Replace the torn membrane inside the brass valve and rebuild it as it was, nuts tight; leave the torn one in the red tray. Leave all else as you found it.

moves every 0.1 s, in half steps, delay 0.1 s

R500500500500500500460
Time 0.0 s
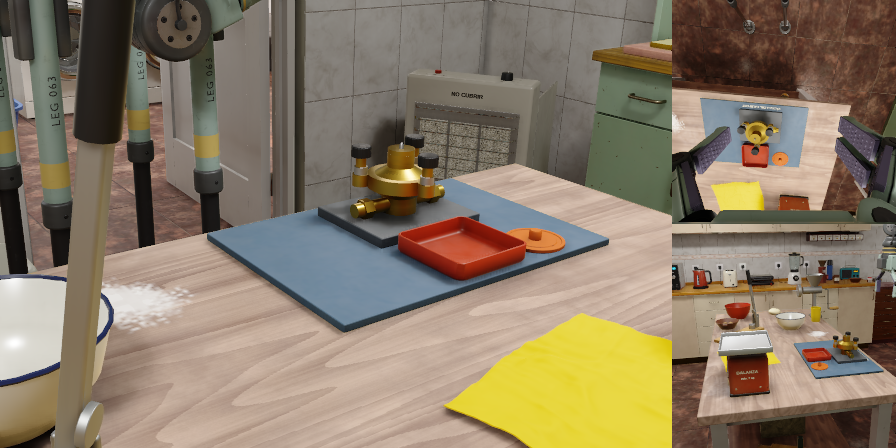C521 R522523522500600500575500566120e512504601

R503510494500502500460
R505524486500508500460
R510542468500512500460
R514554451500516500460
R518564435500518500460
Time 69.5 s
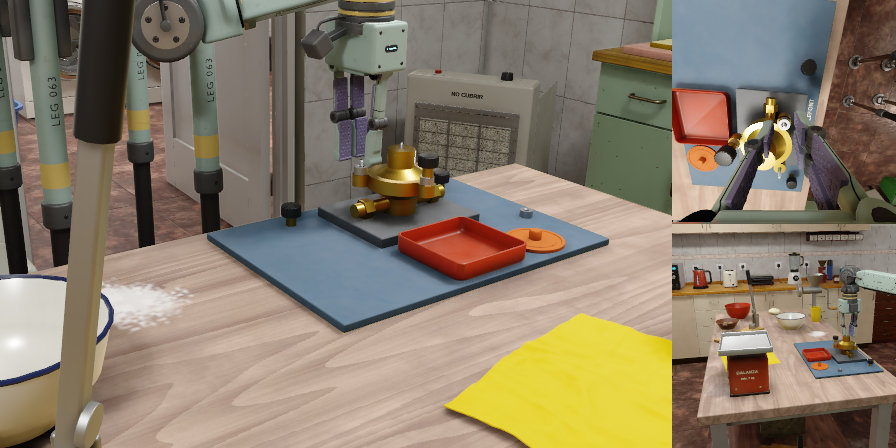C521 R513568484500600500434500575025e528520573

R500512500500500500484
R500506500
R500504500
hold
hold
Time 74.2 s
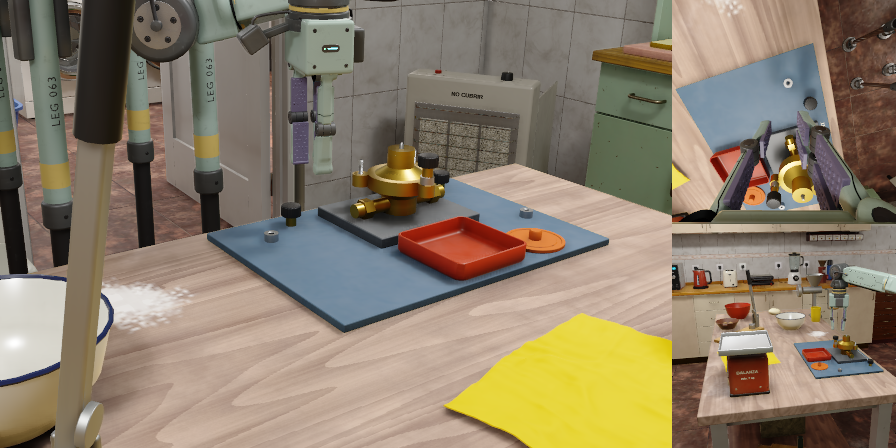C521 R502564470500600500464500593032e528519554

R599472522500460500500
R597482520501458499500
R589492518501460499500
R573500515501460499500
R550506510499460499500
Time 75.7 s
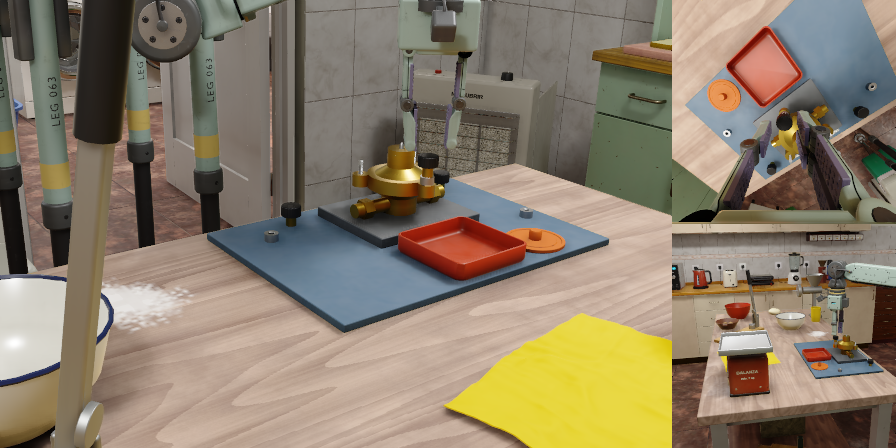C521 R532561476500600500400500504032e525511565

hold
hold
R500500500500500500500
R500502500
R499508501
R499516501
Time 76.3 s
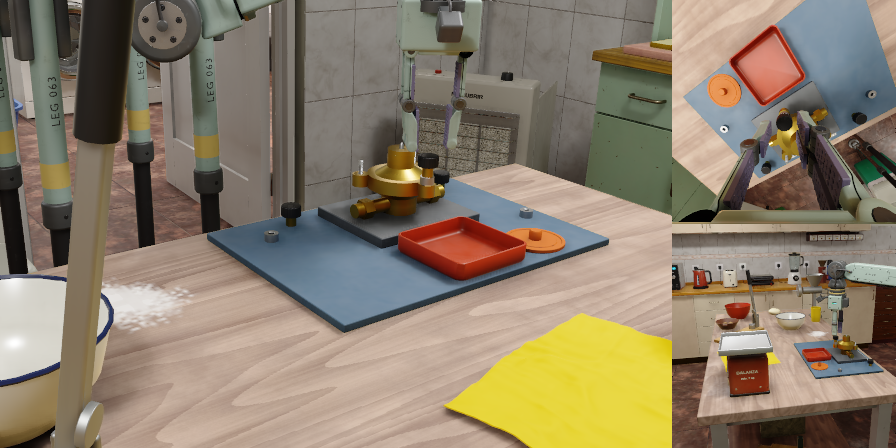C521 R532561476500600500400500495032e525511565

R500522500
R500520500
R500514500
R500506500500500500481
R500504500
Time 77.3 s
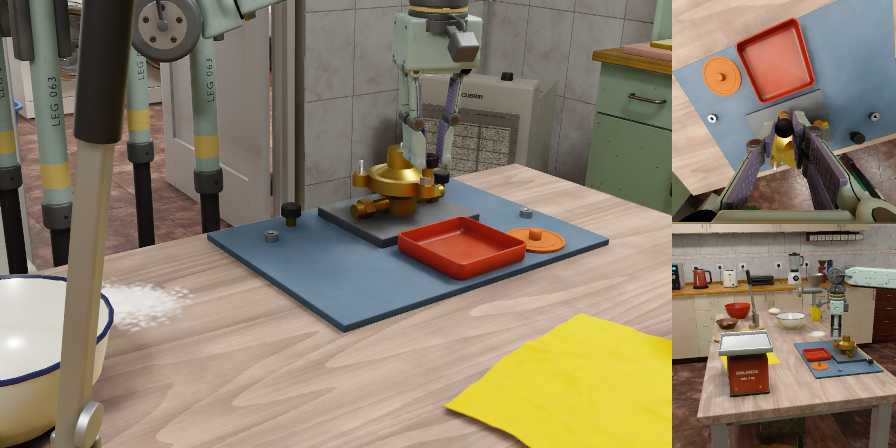C521 R532566476500600500407500464021e525511566

R500500500500388500500
R500500500500390500500e503508500
R500500500500386500500e501506499
R500500500500388500500
R500500500500388500500e501502499
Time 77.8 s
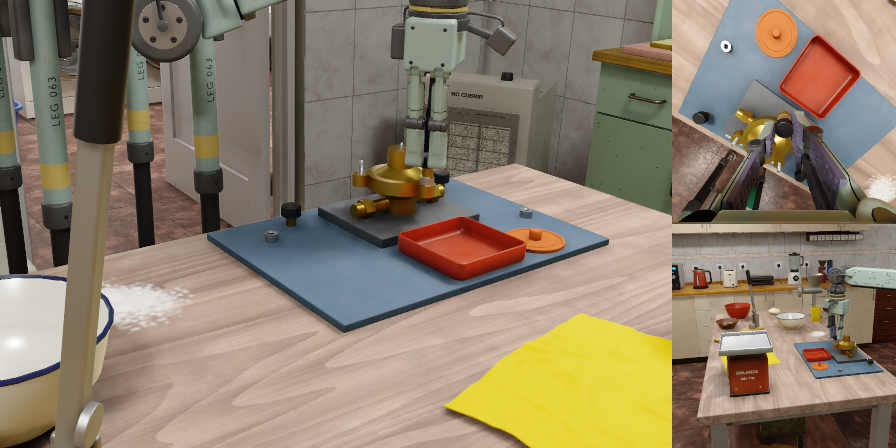C521 R532566476500600500479500402021e525511566

R500500500500388500500e501502499
R500500500500386500500e501504499
R500500500500388500500e501504499
R500500500500388500500
R500500500500396500500
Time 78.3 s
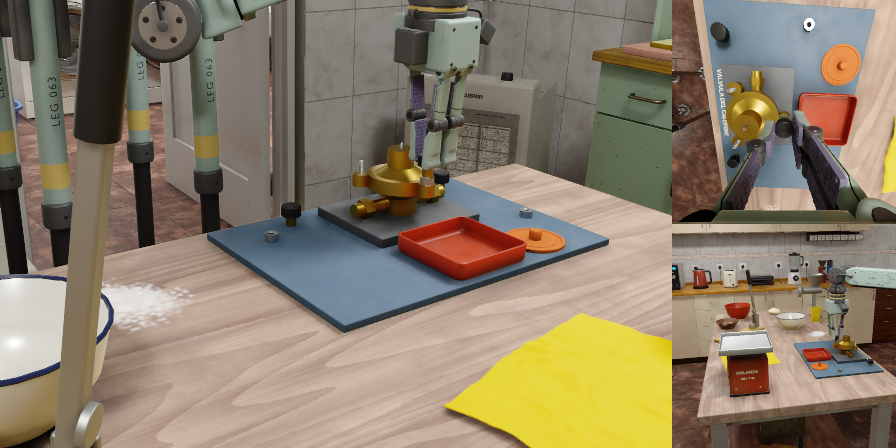C521 R532566476500600500571500430021e525511566

R501500499500418500500
R501500499500458500510
R501500499500512500507e504510498
R500500500500560500500
R500500500500594500500
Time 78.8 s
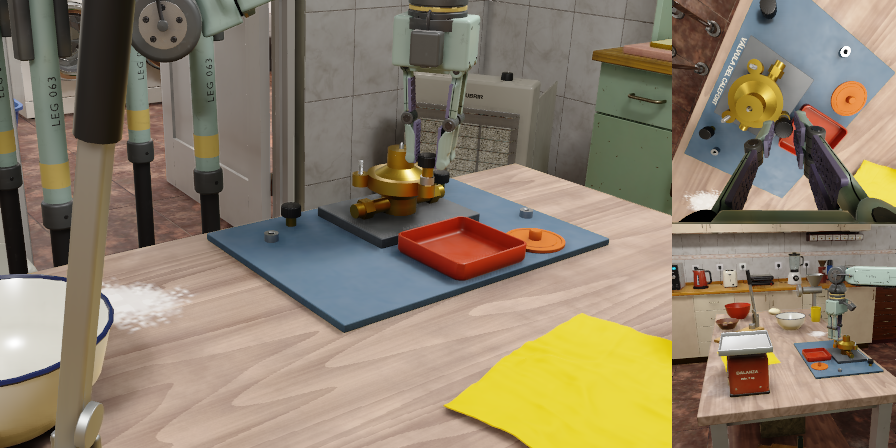C521 R532565476500600500591500458028e524508566

R500500500500608500500
R500500500500612500500
R500500500500612500500
R500500500500616500500
R500500500501616499500
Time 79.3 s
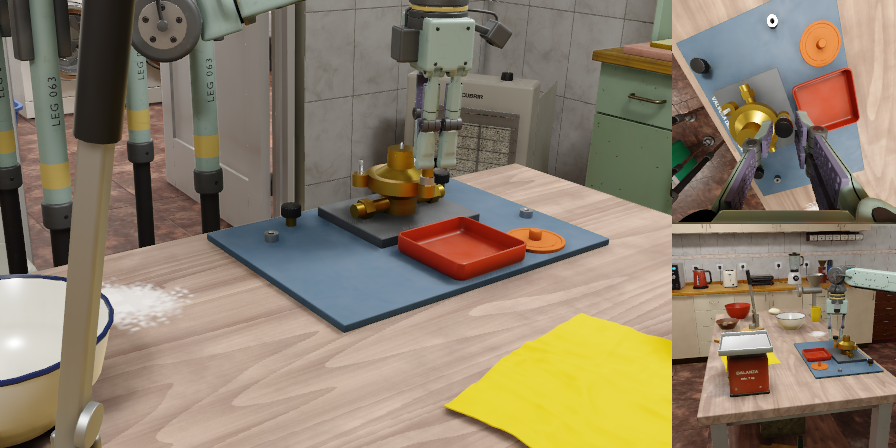C521 R532565476500600500517500402028e527515566

R500500500500612500500e508528494
R500500500500612500500
R500500500500612500500e501506501
R500500500500614500500e499494501
R500500500500616500500
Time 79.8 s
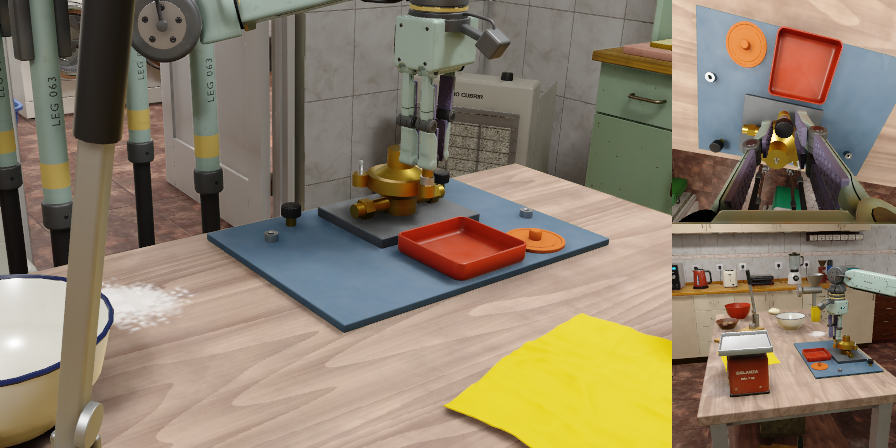C521 R532565476500600500426500433028e528521565

R500500500500604500500
R500500500500584500500e499496501
R500500500500544500489e493476505
R500500500500488500500
R500500500500440500500
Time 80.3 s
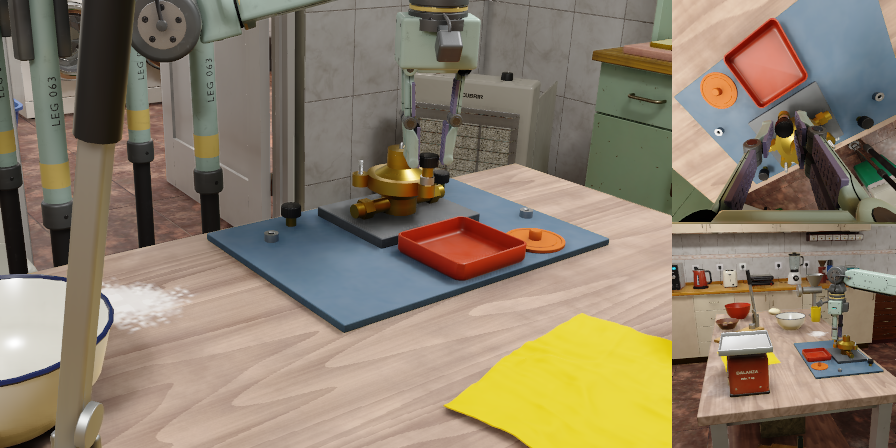C521 R532565476500600500400500494027e528519565

R500500500500408500500
R500500500500392500500
R500500500500388500500
R500500500500386500500
R500500500500388500500e493480502
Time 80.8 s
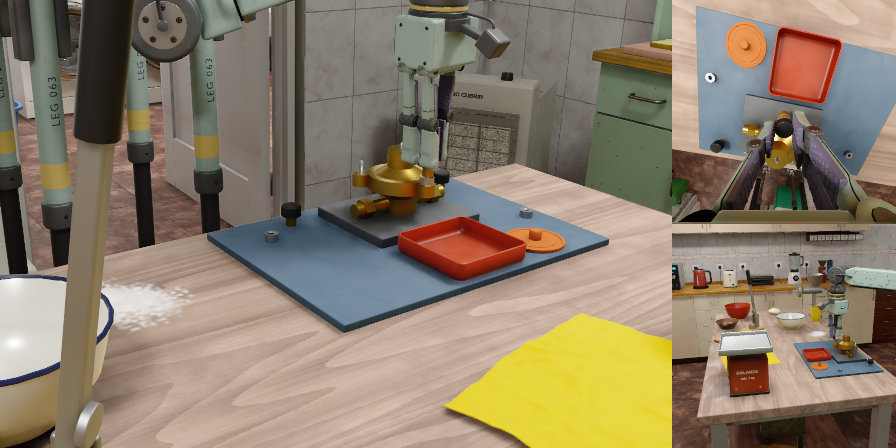C521 R532565476500600500433500426021e526513566

R500500500500384500500e500500500
R500500500500386500500
R500500500500388500500e501504499
R500500500500386500500e501502499
R500500500500386500500
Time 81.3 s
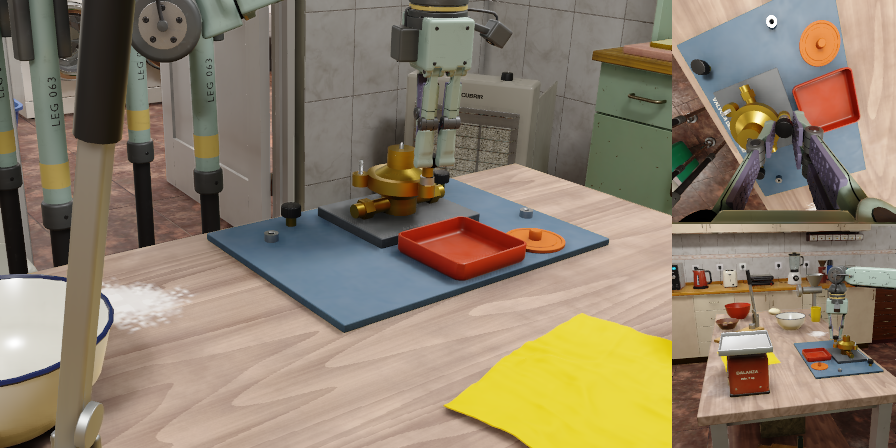C521 R532565476500600500527500404021e525510566

R500500500500386500500e491478498
R500500500500396500500e500500497
R500500500500418500500
R501500499500444500500e501500499
hold
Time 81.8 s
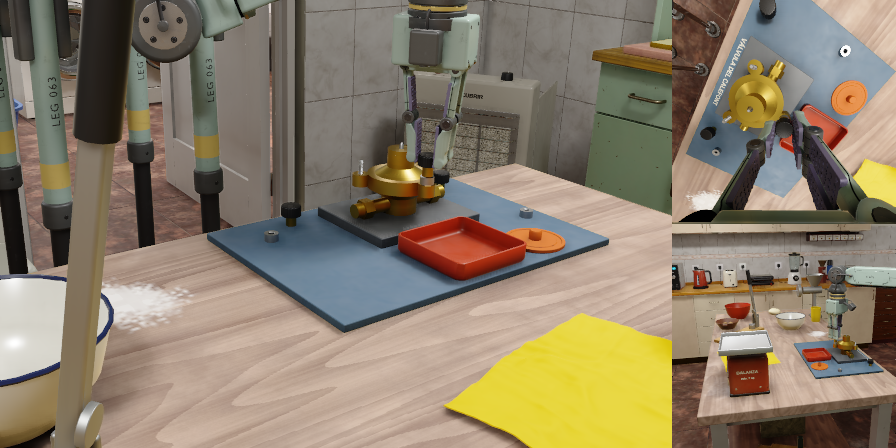C521 R532565476500600500595500468021e524509566

R501500499500492500500
hold
hold
R500500500500526500510
R500500500500554500507
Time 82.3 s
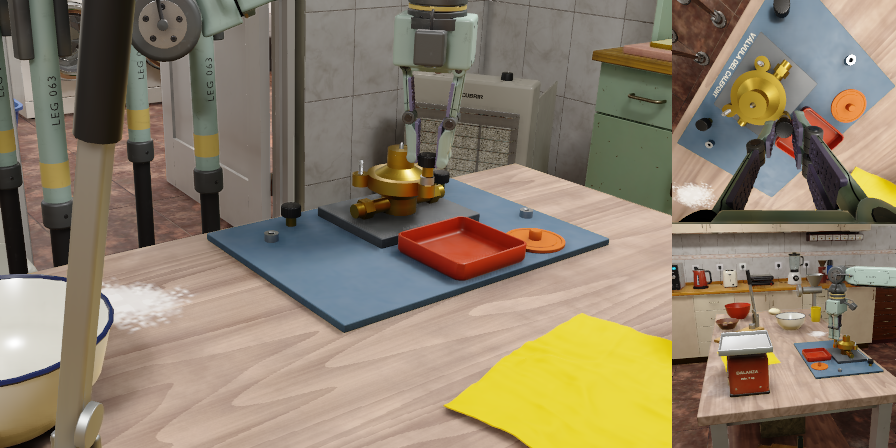C521 R532565476500600500596500474021e525509566

R500500500500584500500
R500500500500602500500
R500500500500612500500
R501500501501614499500
R500500500500614500500e510532495
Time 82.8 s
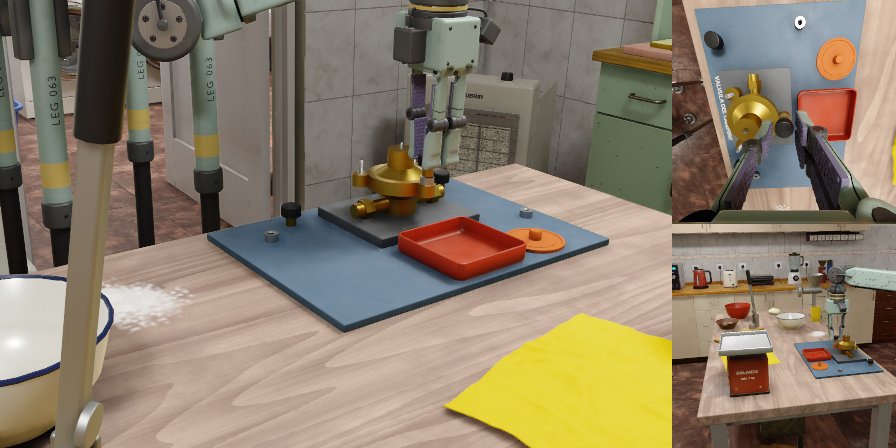C521 R532565476500600500555500416028e526514566

R500500500500614500500
R500502500500614500500
R500500500500614500500
R500500500500614500500e500500497
R501500499500612500500
